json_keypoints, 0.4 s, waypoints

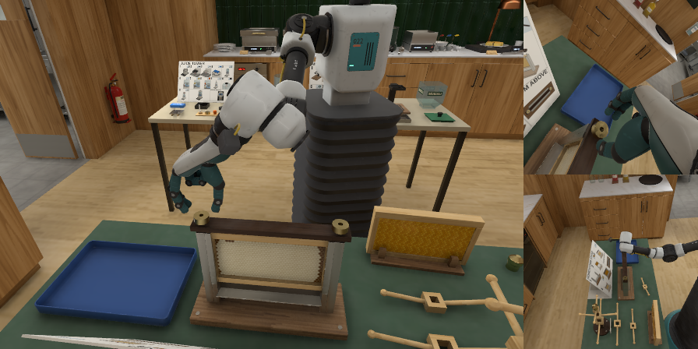R 551 -475 272, 0 0 -100, -21 -98 0, 41, tips 15 19 125, 23 75 125, 6 75 125, -10 40 66, -22 39 60. Base. Camera 1013 -397 599, -86 7 -50, 9 100 -2
{"arm": {"points": [551.5, -475.2, 392.2, 557.6, -445.1, 272.3, 544.6, -504.8, 272.2], "thumb": [14.9, 18.9, 124.6], "index": [23.5, 74.9, 125.2], "middle": [6.0, 75.1, 125.3], "ring": [-10.0, 40.0, 66.1], "little": [-21.8, 39.1, 59.8]}, "base": [0.0, 0.0, 0.000]}

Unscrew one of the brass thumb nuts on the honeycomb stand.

{"arm": {"points": [550.0, -474.8, 372.7, 554.7, -450.3, 252.8, 544.1, -498.6, 252.7], "thumb": [14.7, 24.8, 124.6], "index": [23.4, 68.7, 125.5], "middle": [6.0, 68.8, 125.2], "ring": [-10.0, 40.1, 65.4], "little": [-21.6, 39.1, 59.9]}}
